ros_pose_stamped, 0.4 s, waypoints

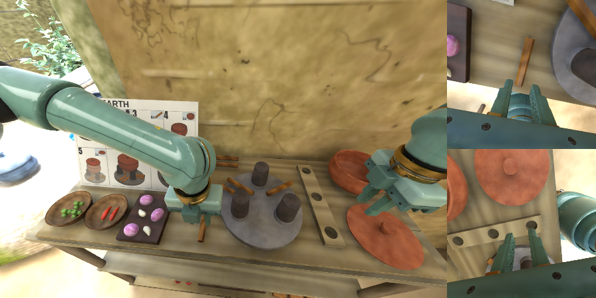R 403 -306 954, 2 1 -100, -100 1 -2, 23. L 366 80 892, 0 0 -100, -1 -100 0, 29. Base. Head 5 41. Camera 192 6 1284, 75 6 -66, 8 -100 0
right_pose: {position: {x: 0.4032, y: -0.3061, z: 0.9540}, orientation: {x: -0.705, y: 0.709, z: -0.003, w: 0.009}}
right_gripper: {position: 0.0227}
left_pose: {position: {x: 0.3662, y: 0.0801, z: 0.8918}, orientation: {x: -1.000, y: 0.005, z: 0.002, w: 0.001}}
left_gripper: {position: 0.0286}
base: {forward: 0.0000, left: 0.0000, turn_left: 0.000}
head: {pan: 0.082, tilt: 0.720}

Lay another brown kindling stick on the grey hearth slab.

right_pose: {position: {x: 0.4039, y: -0.3066, z: 0.9539}, orientation: {x: -0.705, y: 0.709, z: -0.003, w: 0.006}}
left_pose: {position: {x: 0.3663, y: 0.0796, z: 0.8315}, orientation: {x: -1.000, y: 0.005, z: 0.002, w: 0.001}}
base: {forward: 0.0000, left: -0.0001, turn_left: 0.000}
